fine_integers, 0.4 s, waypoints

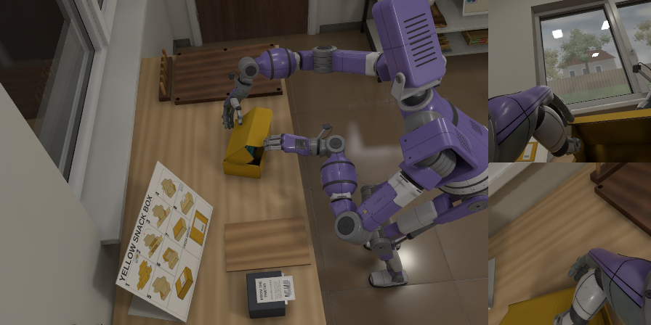R 685 -193 104, -4 83 -56, 64 -41 -65, 70, tips 15 4 124, 21 89 125, 4 89 125, -13 90 121. L 541 -30 170, 76 -33 -56, -64 -26 -72, 30, tips 15 -24 125, 21 -69 125, 3 -69 126, -12 -70 122. Base. Camera 536 999 1429, 6 -60 -80, -100 -1 -7
68545,-19323,10376,-20457,-7599,-3561,6983,1466,428,12417,2083,8893,12497,378,8929,12530,-1256,8978,12119,54054,-3029,16979,-18869,17006,-12768,3019,1515,-2408,12458,2055,-6938,12548,345,-6917,12557,-1219,-6955,12169,0,0,0

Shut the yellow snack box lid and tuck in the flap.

68523,-19305,10324,-20473,-7643,-3585,6861,1151,579,12356,2081,8902,12497,384,8894,12521,-1252,8998,12119,54138,-9525,18229,-15893,19099,-8808,3017,1528,-2413,12460,2044,-7012,12577,438,-6909,12504,-1216,-6959,12166,3,-10,0
